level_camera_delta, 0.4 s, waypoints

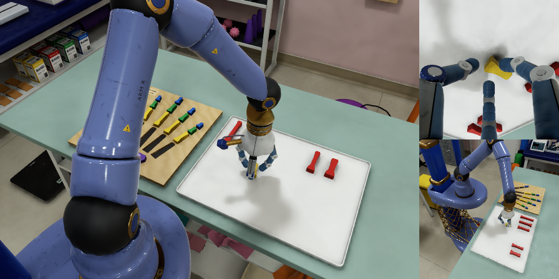R 114 700 591, 0 100 0, 29 0 96, 32, tips 0 -24 146, 21 12 146, -21 12 146. Base. Camera 741, 0 71 71, 100 1 0

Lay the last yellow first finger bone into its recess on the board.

R500516500500500500499t500501500i500500500m500500500 B500500500
